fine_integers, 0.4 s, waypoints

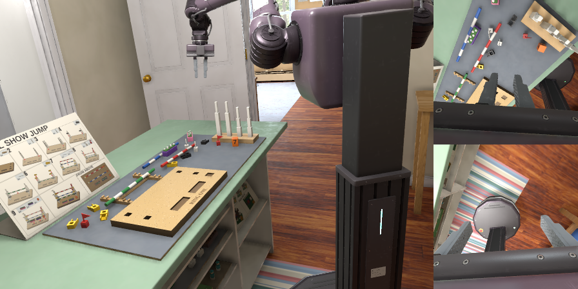R 420 -136 1099, 0 0 -100, 0 -100 0, 110. L 507 386 1146, -12 12 -99, -7 -99 -12, 25. Base. Camera -974 511 1379, 93 -10 -34, -15 -98 -11
41991,-13582,109935,-31415,3,-31,11000,50682,38551,114571,-30132,1022,1875,2472,0,0,0

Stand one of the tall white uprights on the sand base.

42014,-13573,109926,-31403,7,-14,11000,58618,32639,110865,-30200,8647,-13,2471,-4,1,-5
